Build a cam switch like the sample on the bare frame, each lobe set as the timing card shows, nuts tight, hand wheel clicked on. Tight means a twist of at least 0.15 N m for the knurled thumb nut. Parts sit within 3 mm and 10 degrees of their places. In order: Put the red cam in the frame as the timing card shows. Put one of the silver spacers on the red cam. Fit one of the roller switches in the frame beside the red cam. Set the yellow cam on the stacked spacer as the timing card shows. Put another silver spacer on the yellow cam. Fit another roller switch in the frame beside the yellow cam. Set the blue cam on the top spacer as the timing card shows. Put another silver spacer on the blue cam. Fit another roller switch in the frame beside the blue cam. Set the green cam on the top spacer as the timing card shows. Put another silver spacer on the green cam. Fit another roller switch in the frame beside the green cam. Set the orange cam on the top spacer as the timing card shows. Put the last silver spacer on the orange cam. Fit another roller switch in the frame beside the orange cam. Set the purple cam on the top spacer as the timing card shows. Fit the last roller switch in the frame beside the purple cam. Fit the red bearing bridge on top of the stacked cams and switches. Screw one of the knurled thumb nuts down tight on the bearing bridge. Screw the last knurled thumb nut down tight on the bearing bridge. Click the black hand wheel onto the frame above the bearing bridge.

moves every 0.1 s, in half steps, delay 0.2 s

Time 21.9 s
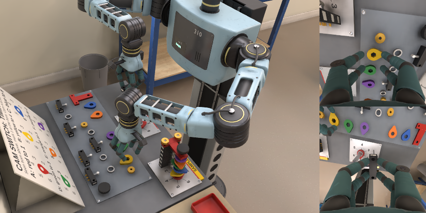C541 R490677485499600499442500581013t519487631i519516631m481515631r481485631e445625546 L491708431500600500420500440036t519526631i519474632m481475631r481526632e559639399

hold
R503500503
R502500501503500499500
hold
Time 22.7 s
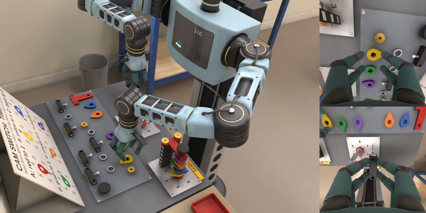C541 R492678486500600501447500585013t519487631i519516631m481515631r481485631e445625546 L491709431500600500420500440036t519526631i519474632m481475631r481526632e559639399

hold
R498506499500496500500 L502506501500496500500
R496514499500494500500 L501514498500494500500
R494516498 L501522498500492500500
R496516499 L501526498500490500500
R498514499 L501528498
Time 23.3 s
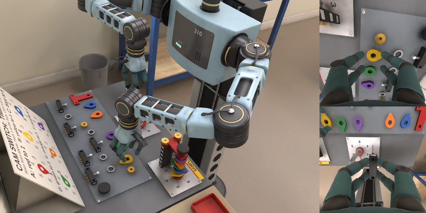C541 R491680486500600501445499584013t519487631i519516631m481515631r481485631e445626546 L491711431500600500422500437036t519526631i519474632m481475631r481526632e559640399

R502512501497500501500t500506498i500489496r500509497 L503530499499494502500
R502512501 L502528501
R502512501 L502524501
R501514503
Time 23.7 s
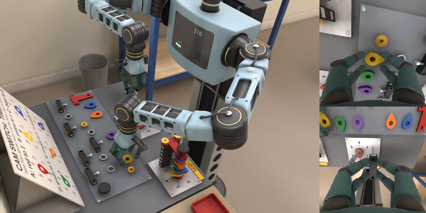C541 R491682485500600500445500584013t519486631i519516631m481515631r481485631e445627546 L491716430500600500424500435036t519526631i519474632m481475631r481526632e558642400

R501514503
R501514503 Li500501500
R502512501
R502510501 Lt500499500r500500499
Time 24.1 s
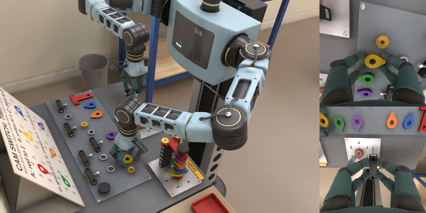C541 R491685486500600500445500584013t519486631i519516631m481515631r481485631e445628546 L491717430500600500424500435036t519526631i519474631m481475631r481526632e558643400

R502508501
hold
hold
hold
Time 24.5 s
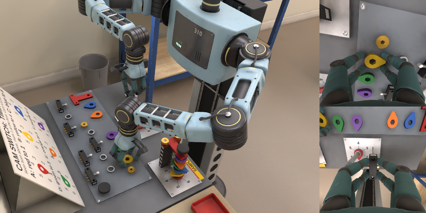C541 R491686486500600500445500584013t519486631i519516631m481515631r481485631e445629546 L491717430500600500424500435036t519526631i519474631m481474631r481526631e558643400

Lt500499499
Li500501499
hold
R500506500 L502504501500500500500
R500520500 Li500501500
R500534500 Lt500501501i500500501r500500501
R501546503
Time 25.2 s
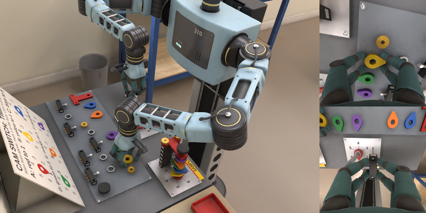C541 R491687485500600500445500584013t519486631i519516631m481515631r481485631e445630546 L491717430500600500424500435034t519525630i519475630m481475631r481526631e558643400

R501552503
R501556503 Li500499500
R502554501
R502552501 Lt500502500
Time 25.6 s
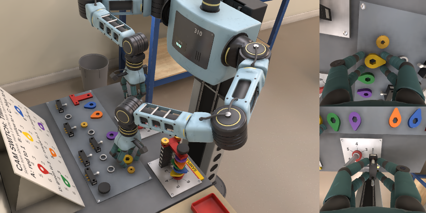C541 R491694486500600500445500584013t519486631i519516631m481515631r481485631e445634546 L491717430500600500424500435034t519525631i519475631m481475631r481526631e558643400

R502544501
R501534503
R500522500
hold
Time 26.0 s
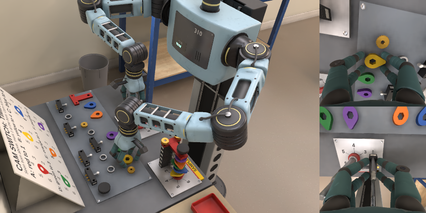C541 R491703485500600500445500584013t519486631i519516631m481515631r481485631e445637545 L491717430500600500424500435035t519526631i519475631m481475631r481525631e558643400

hold
R501500503 Lm500499500
Li500499501
Lt500500501
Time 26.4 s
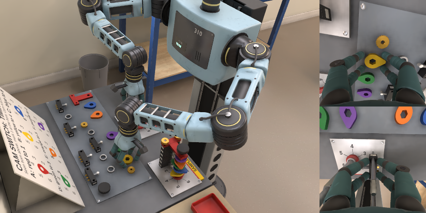C541 R491705486500600500445500584013t519486631i519516631m481515631r481485631e445638546 L491717430500600500424500435036t519526631i519475631m481474631r481525631e558643400

Rt500505499i500491497m500493498r500507498 Lt500495500i500505500m500505500r500494500
R502496501t500502499i500497499m500498499r500502499 L501502503t500488500i500512500m500512500r500488500
R502492501t500499500i500501500m500501500r500499500 L501500503t500487500
R502482501t500497500i500503500m500503500r500497500 Lt500497499i500504499m500503499r500495499
R500468500t500495500i500505500m500505500r500495500 Lt500498499i500505498m500505498r500494498
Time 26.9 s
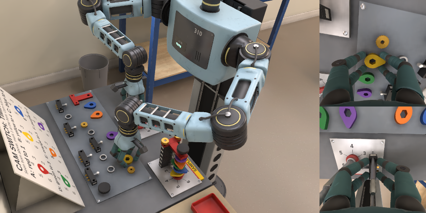C541 R491705486500600500445500584015t519485631i519517631m481516631r481484631e445638546 L490717430500600500424500435020t519518632i519481631m481482631r481518632e558643400

R500444500t500492500i500507500m500507500r500493500 Lt500498498i500505497
R497422501t500494500i500504500m500504500r500496500 Li500505498
R493404502t500497500
R485400499 Lr500495498
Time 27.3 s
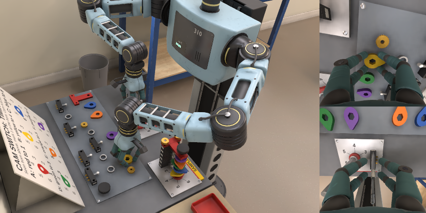C541 R491697485500600499445500584028t519478631i519522631m481522631r481478631e445634546 L490717430500600500424500435019t519518631i519482630m481482631r481517631e558643400

R465416499 L501490503
R442442498503502499500 L503480505
R411472496502506501500e496486543 L503462511
R389494493500508500500e498494546 L506446521e499484497
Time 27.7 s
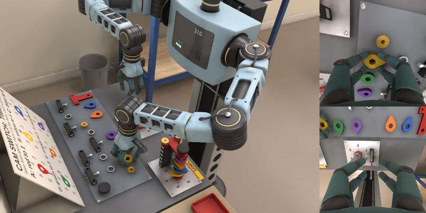C541 R484682485500600500446500584029t519478631i519523631m481522631r481478631e444628550 L491715431500600500424500435019t519518630i519482630m481482631r481517631e558642400

R376520493500508500500 L508430534500502500500e494476498
R372542493500510500500 L512418548500504500500
R373560494499510502500 L515404564500508500500
R377572495499512502500 L519396578500510500500
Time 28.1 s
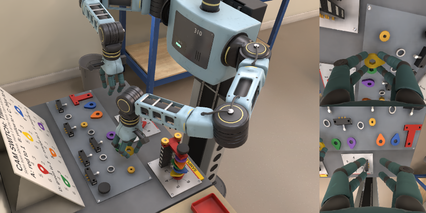C541 R464685483501600500450500587029t519478631i519523631m481522631r481478631e444629557 L492703436499600500424499436019t519518630i519482630m481482631r481517631e558639399

R384578495499510504500 L521392589501510498500
R390582495499510504500 L523396596501510498500
R403578495499510504500 L524410600501510498500
R421572497499510504500 L524430605501510498500
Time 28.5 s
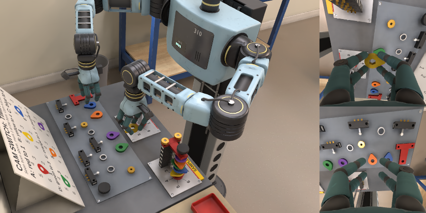C541 R444698482501600500456500590029t519478631i519523631m481522631r481478631e444633558 L495686451499600499420499440019t519518630i519482630m481482631r481517631e554632401

R444558498499508504500 L525456603501512498500
R466544499499506504500 L523478596501510498500
R485526499 L519498578503508499500
R496512499497502501500 L516508554503506499500
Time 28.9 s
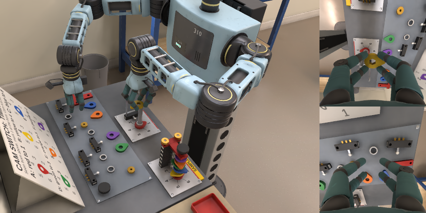C541 R435707481501600500459500591029t519478631i519523631m481522631r481478631e445638556 L497679465500600499417499444019t519518630i519482630m481482631r481517631e545628406

L511508531
hold
R502500501
hold
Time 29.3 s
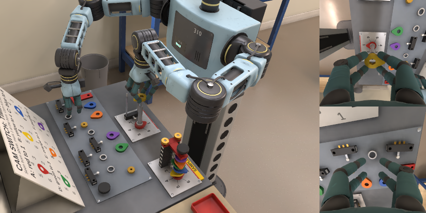C541 R434708481500600499460501592029t519478631i519523631m481522631r481478631e445638556 L499680472500600500416500446019t519518630i519482630m481482631r481517631e541629409

hold
L503500499
hold
R504498499
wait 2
R503498499
hold
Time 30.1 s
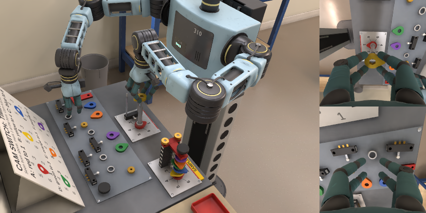C541 R434708481500600499460501592029t519478631i519523631m481522631r481478631e445638556 L499680472500600500416500446019t519518630i519482630m481482631r481517631e541629409

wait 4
R502506501t500498500i500502500m500503500r500497500 L502504501
R500514500502500501500 L501510498
R501522498 L501520498
R501526498 L503526499
R501528498 L503530499
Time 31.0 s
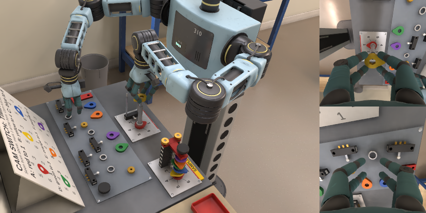C541 R434710481500600500460500592032t519476631i519524631m481524631r481476631e445639555 L499681472500600500416500446019t519518630i519482630m481482631r481517631e541629409

R500530500 L504530501
R502528501 L502526501
R504524501 L502520501499500502500
R502514501 L502514501
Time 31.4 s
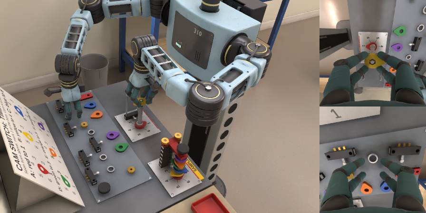C541 R434716481500600500460500592033t519476631i519524631m481525631r481475631e445641554 L499687472500600500416500446019t519518630i519482630m481482631r481517631e541632409

R502506501 L503510499
L503510499
L502508501
Rt499499500 L502506501
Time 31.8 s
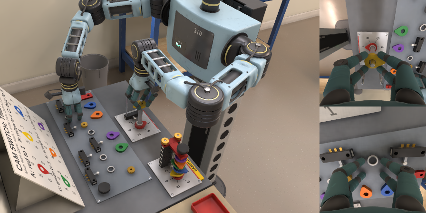C541 R434717481500600500460500592032t519476631i519525631m481525631r481475631e445642554 L499689472500600500416500446019t519518630i519482630m481482631r481517631e541633409

hold
Lt500499500i501504499m501505498r501495499
hold
hold
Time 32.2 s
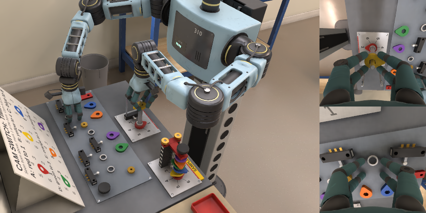C541 R434717481500600500460500592033t518475631i519525631m481525631r481475631e445642554 L499690472500600500416500446020t519518630i519482630m481482631r481517631e541633409

hold
L500512500i501502499m501503499r501496498
L500526500i501502500r501496499
Rt501500500 L502540501i501502500r501496499
